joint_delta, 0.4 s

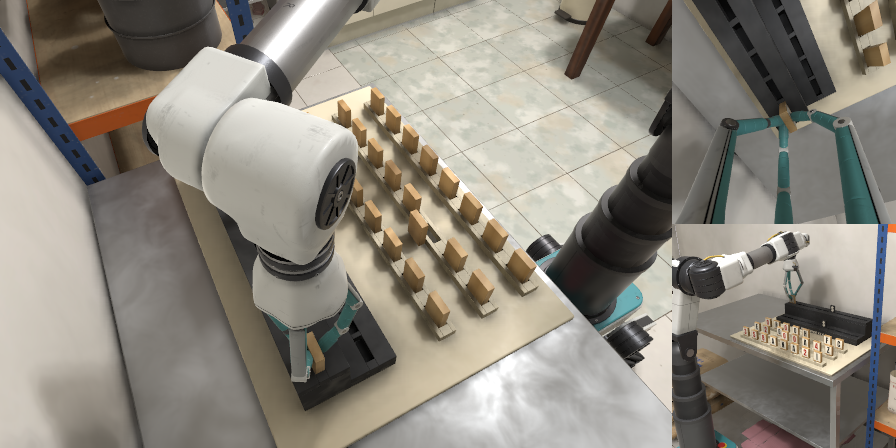R joints 103 5 -113 41 -69 80 94, 716 25 956, 7 1 -100, -50 87 -2, 5, tips 0 -5 198, 15 9 200, -4 2 198. Torso joints 336. Base. Camera 749 209 1457, -23 -53 -81, -89 46 -5

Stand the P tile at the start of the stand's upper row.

R498498500495500500497504t500497500i501501500m499501500 B500500500
